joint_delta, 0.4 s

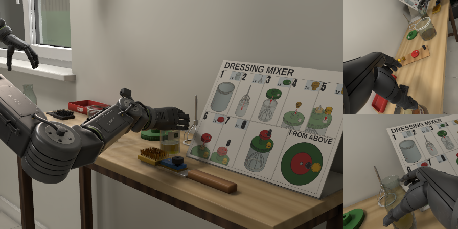R joints 16 58 -25 111 6 -32 117, 599 -294 99, 67 58 -47, 73 -65 23, 79, tips 13 -8 104, 17 84 105, 4 84 105, -11 84 102, -23 83 88. L joints -3 101 12 114 119 -54 -23, 447 319 212, 6 -7 -100, -71 70 -9, 77, tips 13 5 104, 18 -84 106, 3 -84 105, -11 -84 102, -23 -81 89. Torso joints 683. Base. Camera -256 -1255 394, 65 73 -21, 74 -67 1

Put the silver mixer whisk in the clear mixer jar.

R463546533534516504520498t500502501i500500500m500500500r500500500l500501499 L498501501499501501499501i500500500m500500501r500500500l499497498 B500500500
